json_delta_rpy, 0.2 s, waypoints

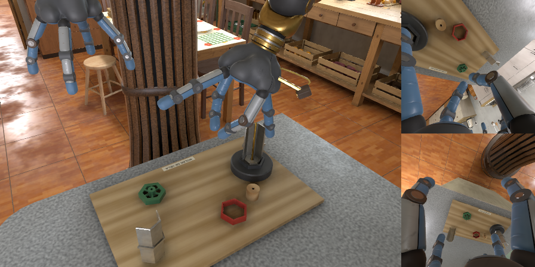R 577 -159 1240, 0 0 -100, 0 100 0, 195, tips 0 -110 179, 109 0 179, 0 109 179, -109 0 179. L 753 141 1160, 16 -46 -87, 95 32 0, 12, tips 0 16 179, 146 0 158, 0 -16 179, -146 0 157. Camera 1278 39 1522, -81 9 -58, 11 99 0

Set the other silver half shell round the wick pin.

{"right": {"position": {"x": 0.3, "y": -0.9, "z": -0.2}, "rotation": {"roll": 0.1, "pitch": 0.0, "yaw": 0.0}}, "left": {"position": {"x": 109.8, "y": -105.1, "z": -22.3}, "rotation": {"roll": 0.8, "pitch": 0.6, "yaw": 22.1}, "thumb": {"thumb_x": 0.0, "thumb_y": -0.2, "thumb_z": -0.7}, "index": {"index_x": -0.1, "index_y": 0.0, "index_z": 0.1}, "middle": {"middle_x": 0.0, "middle_y": -0.2, "middle_z": -0.4}, "ring": {"ring_x": -0.1, "ring_y": 0.0, "ring_z": -0.1}}}
